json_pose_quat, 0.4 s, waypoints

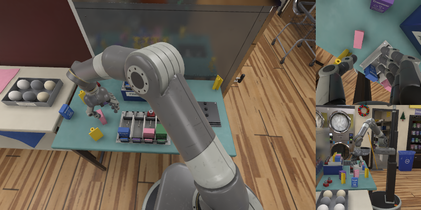R 353 564 1003, 3 -4 -100, 79 -61 5, 64, tips 0 -45 176, 30 42 178, 0 42 178, -30 43 178. Base. Head 15 56. Camera 9 176 1704, 54 15 -83, 27 -96 0
{"arm": {"position": [0.353, 0.564, 1.003], "rotation": [0.025, 0.897, 0.442, 0.004], "gripper": 0.064, "thumb": [0.000, -0.045, 0.176], "index": [0.030, 0.042, 0.178], "middle": [0.000, 0.042, 0.178], "ring": [-0.030, 0.043, 0.178]}, "base": [0.000, 0.000, 0.000], "head": [0.270, 0.978]}

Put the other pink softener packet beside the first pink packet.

{"arm": {"position": [0.352, 0.619, 0.992], "rotation": [0.026, 0.926, 0.376, 0.008], "gripper": 0.065, "index": [0.030, 0.043, 0.178], "middle": [0.000, 0.043, 0.178]}}
